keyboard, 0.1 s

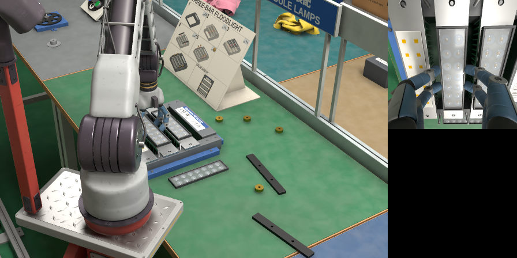R -138 1065 1579, 1 100 -1, 85 0 52, 43, tips 19 -29 146, 18 31 146, -18 30 146, -18 -29 146. Base. Camera 1128, 0 56 83, 100 0 0

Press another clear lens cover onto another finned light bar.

> f2 x15
